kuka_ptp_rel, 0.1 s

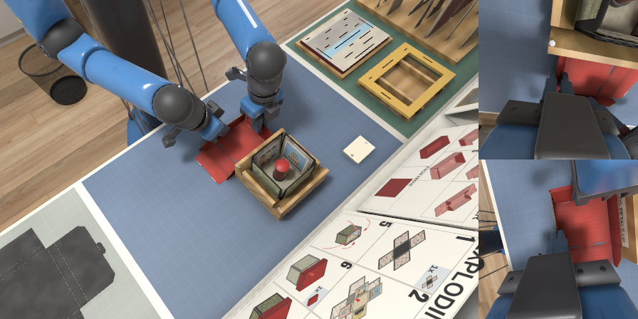R joints -13 -2 99 27 -90 -74, 413 -31 31, 1 47 -88, 100 -2 -1, 1. L joints -23 10 88 1 -99 22, 466 50 28, 0 -1 -100, -2 -100 1, 11. Torso joints 725. Base. Camera 759 -274 694, -34 29 -89, 67 75 -1

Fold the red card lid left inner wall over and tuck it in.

R: PTP_REL {A1 0.05, A2 0.00, A3 -0.02, A4 0.03, A5 -0.01, A6 -0.05}
R: GRIP(0.4)
L: GRIP(0.4)
